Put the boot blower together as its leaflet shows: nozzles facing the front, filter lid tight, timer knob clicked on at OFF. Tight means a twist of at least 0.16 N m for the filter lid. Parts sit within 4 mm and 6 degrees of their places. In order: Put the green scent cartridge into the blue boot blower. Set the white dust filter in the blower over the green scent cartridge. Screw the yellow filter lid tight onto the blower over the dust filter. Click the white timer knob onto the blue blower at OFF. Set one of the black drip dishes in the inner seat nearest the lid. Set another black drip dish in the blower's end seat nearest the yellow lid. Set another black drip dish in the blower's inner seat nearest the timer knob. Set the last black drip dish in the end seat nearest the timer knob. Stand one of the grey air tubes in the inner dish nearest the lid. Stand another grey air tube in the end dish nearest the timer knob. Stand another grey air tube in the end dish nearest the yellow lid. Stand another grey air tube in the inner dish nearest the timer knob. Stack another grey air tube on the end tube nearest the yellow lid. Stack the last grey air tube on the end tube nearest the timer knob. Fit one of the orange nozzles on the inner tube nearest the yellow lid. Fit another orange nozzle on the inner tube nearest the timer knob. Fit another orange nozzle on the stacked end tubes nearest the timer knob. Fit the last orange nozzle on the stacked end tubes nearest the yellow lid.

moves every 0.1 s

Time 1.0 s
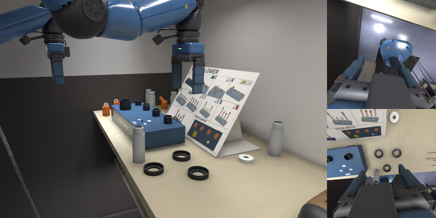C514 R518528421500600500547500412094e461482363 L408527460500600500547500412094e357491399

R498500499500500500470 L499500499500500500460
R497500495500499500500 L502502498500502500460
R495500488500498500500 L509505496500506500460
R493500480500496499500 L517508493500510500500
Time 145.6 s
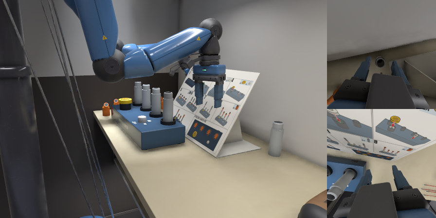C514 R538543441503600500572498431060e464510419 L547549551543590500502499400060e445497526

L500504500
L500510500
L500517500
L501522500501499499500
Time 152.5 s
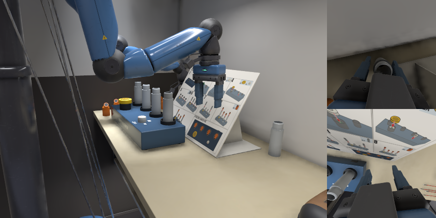C514 R538544441503600500572498431060e464510419 L547570551544590501502500400060e449494527

L500473500
L500469499
L500466499
L500468500
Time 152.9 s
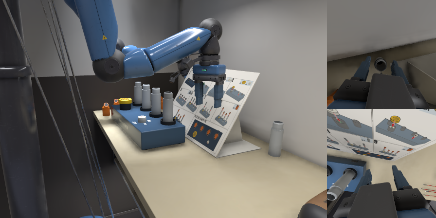C514 R538543441503600500572498431060e464510419 L547556551544590501502500400060e446496526

L500475500
L500483500
L500490500
hold
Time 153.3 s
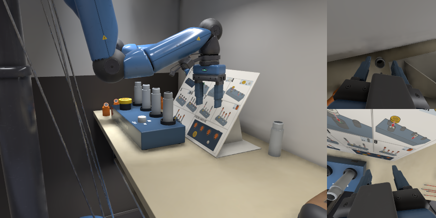C514 R538544441503600500572498431060e464510419 L547549551544590501502500400060e446497525

L500499500
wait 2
L500504500
L500510500
L500517500
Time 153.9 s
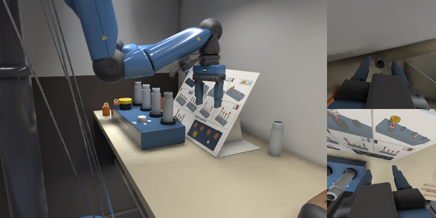C514 R538543441503600500572498431060e464510419 L547552551544590501502500400060e446496525

L500522500
L499528500
L499531501
L499529501
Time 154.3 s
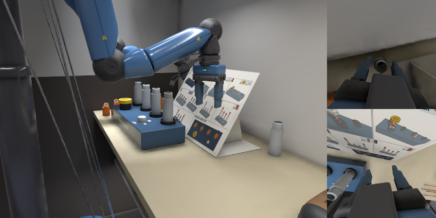C514 R538543441503600500572498431060e464510419 L547564551544590501502500400060e447496526

L500524500
L500518500
L499512500500500501471
L499506500
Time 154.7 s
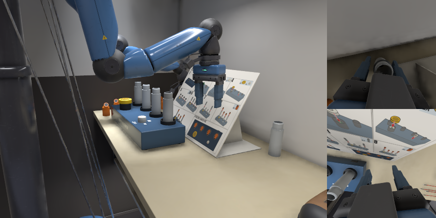C514 R538544441503600500572498431060e464510419 L547572551543590501502500400060e450493527

L500502500
hold
hold
hold
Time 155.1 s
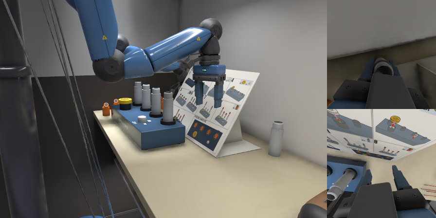C514 R538544441503600500572498431060e464510419 L547573551543590501502500400040e450493527

hold
hold
L500500500500500500520
hold
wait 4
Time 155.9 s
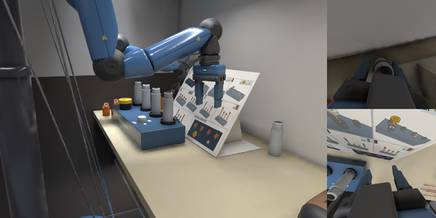C514 R538544441503600500572498431060e464510419 L547573551543590501502500400060e450493527

L499496500
L499490500
L500482500
L500473500
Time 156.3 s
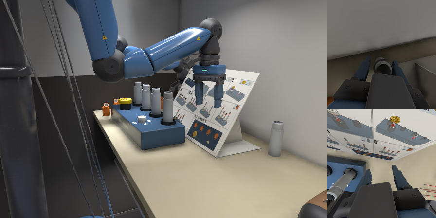C514 R538544441503600500572498431060e464510419 L547569551543590501502500400060e449494527

L500468499
L500466499
L500468500
L500475500
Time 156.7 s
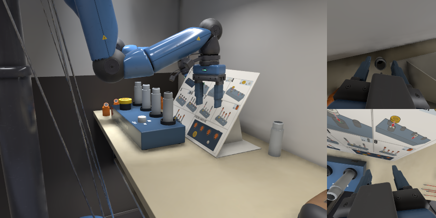C514 R538543441503600500572498431060e464510419 L547554551543590501502500400060e446496526

L500484500
L500491500
L500496500
hold
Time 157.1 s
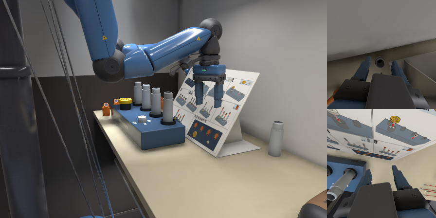C514 R538544441503600500572498431060e464510419 L547550551543590501502500400060e446496526

hold
hold
L500504500
L500510500
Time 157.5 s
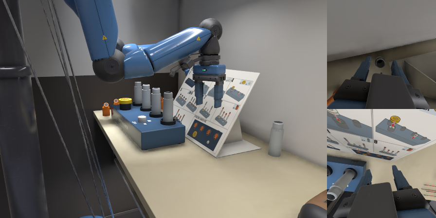C514 R538543441503600500572498431060e464510419 L547551551543590501502500400060e446496526

L500517500
L500522500
L500527500
L500531500500500499500
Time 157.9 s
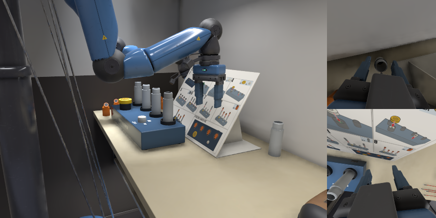C514 R538543441503600500572498431060e464510419 L547562551543590501502500400060e447496526

L500529500
L499524501
L499517501
L499512500501500500471
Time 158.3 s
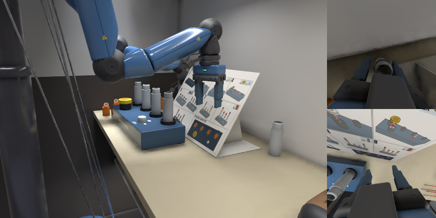C514 R538544441503600500572498431060e464510419 L547572551544590501502500400060e449494527

L500507500
L500503499
hold
L500500500
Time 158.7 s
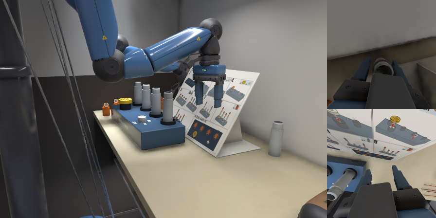C514 R538544441503600500572498431060e464510419 L547573551544590502502501400055e450493527

hold
hold
hold
hold
R505493500501500498500 L494495504
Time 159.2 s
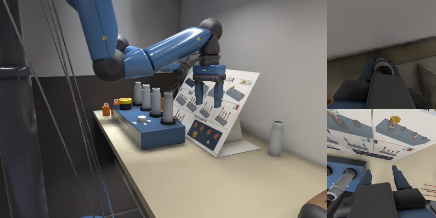C514 R538544441503600500572498431060e464510419 L547573551544590502502501400040e450493527

R510486500503500496500 L489490508
R515478499504499493500 L485482511
R520472499505499491500 L484475514499501500500
R526464499506499490500 L482466517499502500500
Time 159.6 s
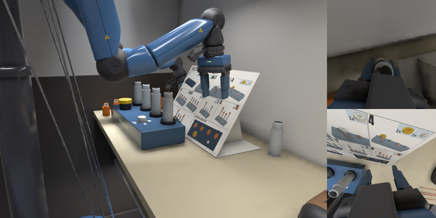C514 R545535441513599506572495431060e467509419 L541566556544590501501500400040e442498527

R530459499507499489500 L481459519500502500500
R532456498506499488500 L484454518500503500500
R533455498506499488500 L486451517500504501500
R533457498506499489500 L486449516500504501500
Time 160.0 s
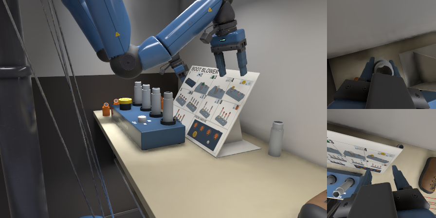C514 R559516440529594516572489432060e477506420 L534546564544590499497500400040e437500529

R533460497506499491500 L485450515500504500500
R533469496505499495500 L481456510500504500500
R534480495504498499500 L477463503500504501500
R535492493504498504500 L471471495500504501500
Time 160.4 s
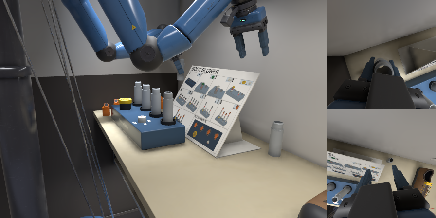C514 R574502439536590524573489432060e492500419 L525526568543590497491501400040e435501532

R536503490504497507500 L467479487500504500500
R535514486504497507500 L461489479500504500500
R531522482503498504500 L457496472500505500500
R522526476503499501500 L455499468499505500500
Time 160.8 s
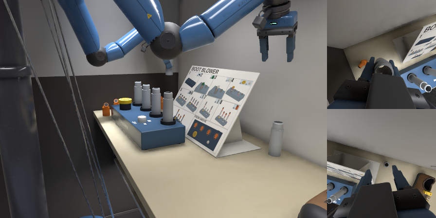C514 R589507433526592530576499435060e504493415 L509521560543590494485501401040e424506526

R514526473503500499500 L454499468499504500500
R507524477502500498500 L453500468500504501500
R502521484 L454500468500504501500
R500517496 L458500471499504500500
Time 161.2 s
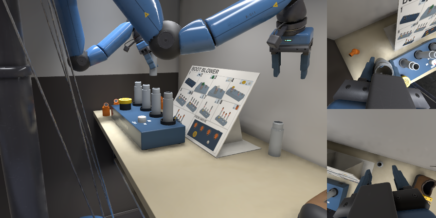C514 R594518423527590533576501436060e503493410 L488520546543590492479501402040e406510515

R500514508 L463501475499503500500
R502512517 L471501480500502500500
R504512521 L478501485500502500500
R503517516 L486500491
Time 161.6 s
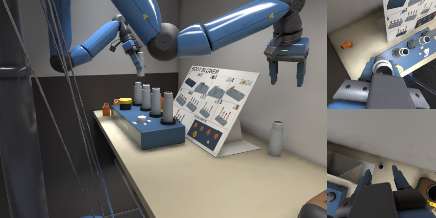C514 R594524429527590533576501435060e502494413 L475520537543590490475501403040e393511506

R501523508 L493500495
R500530501 L497500497
R501535497
R501535497
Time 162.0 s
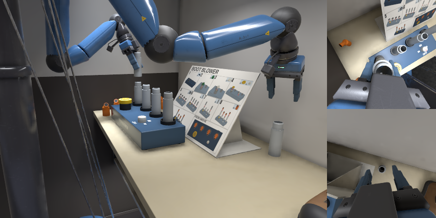C514 R595537431527590533576501435060e500496413 L473520536543590490475501403040e391510505

R500532500 L500500500
R500525504
R501518507
R500510506
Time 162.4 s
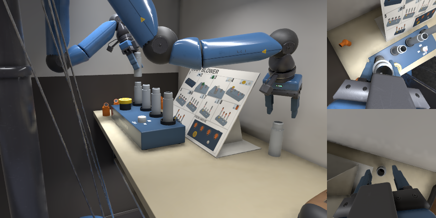C514 R595548432527590533576501435060e499496414 L473520536543590490475501403040e391510505

R498505504
R497502502
L500499500500501500500
hold
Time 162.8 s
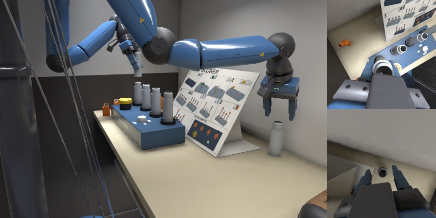C514 R595550433528590533576500435060e498497414 L473520536543590490475501403040e391510505

L500500500
hold
hold
L499501499
L499504499
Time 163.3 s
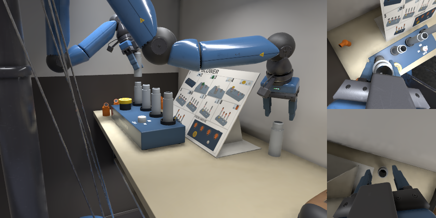C514 R595550433528590533576500435060e498497414 L473521536543590489474501403040e391510505

L500506500
L500508500
L499511500
L499513499
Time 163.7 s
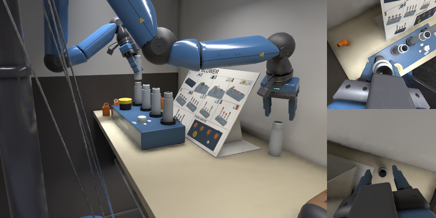C514 R595550433528590533576500435060e498497414 L473524536542590489474501403040e389510504

L500513500
L499513500
L499511500
L500509500
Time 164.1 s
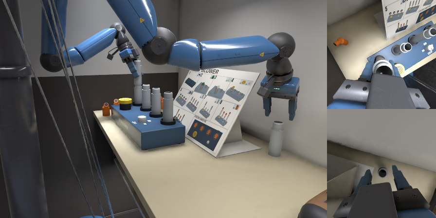C514 R595550433528590533576500435060e498497414 L472530535543590489474501403040e386510502

L500507500
L500505500
hold
hold
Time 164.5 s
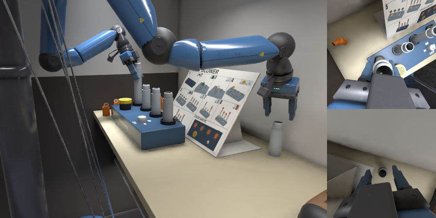C514 R595550433528590533576500435060e498497414 L473532535543590489474501403040e385509501

R500505500 L500501500500500500516
R500511500
R500516500
R500521499500500499500
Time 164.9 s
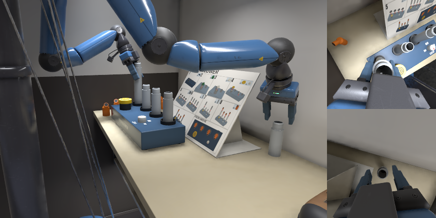C514 R595554433527590533576500435060e499496414 L473532536543590489474501403050e385509501

R500527499
R499531499
R499529499
R500524499
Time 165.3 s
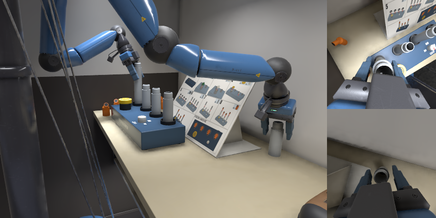C514 R594567433528590533576500435060e500496414 L473532535543590489474501403056e385509501

R500517500
R499512500500501500471
R499507500
R500503500
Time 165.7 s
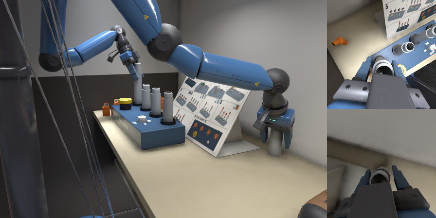C514 R594573432528590533576500435060e502494414 L473532536543590489474501403056e385509501

hold
hold
hold
hold
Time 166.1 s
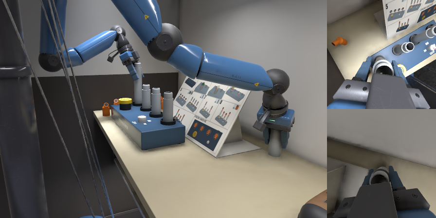C514 R594573433528590533576500435041e502494414 L473532535543590489474501403056e385509501

hold
hold
R500492497 L497494499
R499484494 L494489499500500501500
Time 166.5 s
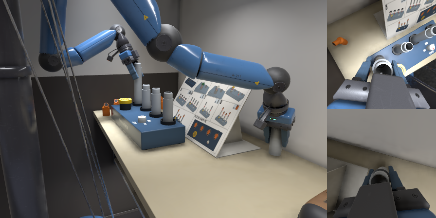C514 R594571432529590533576500435041e501495414 L472531535542590489474501403056e385509501

R496477490 L487487502
R492472486 L481488507500501501504
R487465480 L476491511501502502500
R482461477 L474494516501502502500
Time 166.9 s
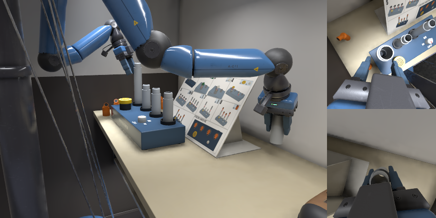C514 R590557424529590533576500435041e495499412 L463526539540591489472501404060e386509499

R476462477 L479501523501502503500
R472465479500501500500 L488508529501503503500
R467469485500504501500 L501512533501503504500
R464472492499507502500 L514514535501503504500
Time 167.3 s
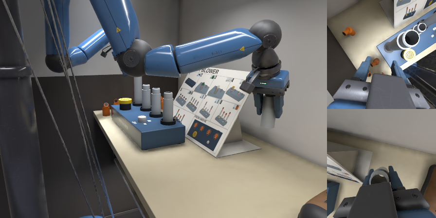C514 R577542416530590531573500431041e483504410 L460530552535593489468501405060e392510502

R462475501499509502500 L525516536501503503500
R460476510499511502500 L533517536502503503500
R460478519499514502500 L537518535502503503500
R460481525500515502500 L538519533501503503500
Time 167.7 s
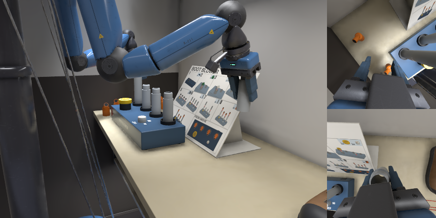C514 R559532422533591523559500419041e468509413 L475538568530595488463500407060e405510517

R461482530500516501500 L538521531501503503500
R463482533500516501500 L539522530502503503500
R464484534500516501500 L539523527502503503500
R463486534500516500500 L539523523502503502500
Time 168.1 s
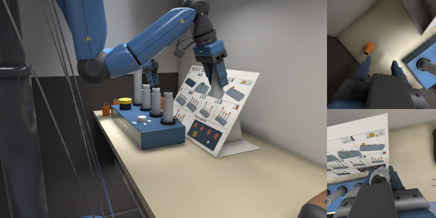C514 R543524436537592514537499407041e455511416 L492548580525596488458499409060e419506530

R461489533500516500500 L536522519501502502500
R460491532501516499500 L531520515501501502500
R458494531501516499500 L523517511501501501500
R457497529501515499500 L515516508501501500500
